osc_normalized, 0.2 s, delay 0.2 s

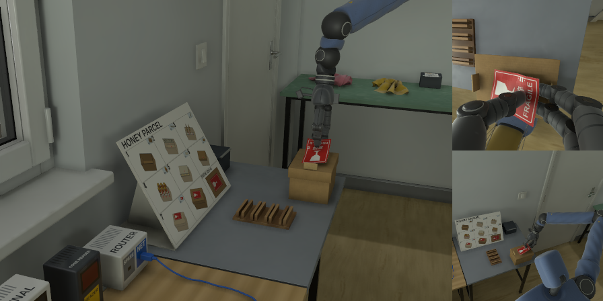R 708 -239 151, -2 23 -97, 11 -97 -23, 10, tips 0 -14 174, 15 22 176, -15 15 176. Base. Camera 349 1289 661, 38 -86 -33, -91 -41 2

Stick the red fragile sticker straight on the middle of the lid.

[-0.003, 0.045, 0.010, 0.012, -0.092, 0.033, 0.80, 0.000, -0.017, 0.004, 0.000, 0.000, 0.000, 0.000, 0.012, 0.005, 0.000, 0.000, 0.000]
